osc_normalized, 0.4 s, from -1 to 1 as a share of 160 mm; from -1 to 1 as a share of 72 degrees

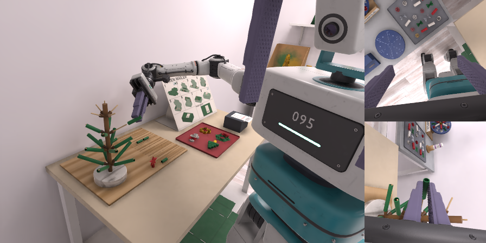R 379 -424 260, 42 83 -38, 53 12 84, 11. L 352 121 502, 0 0 -100, 0 -100 0, 128. Base. Camera 544 249 581, -41 -80 -43, -91 42 8

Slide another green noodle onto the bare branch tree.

[0.019, -0.005, -0.016, 0.002, 0.001, -0.005, 1.00, 0.000, 0.000, 0.000, 0.000, 0.000, 0.000, -1.00, 0.000, 0.000, 0.000]
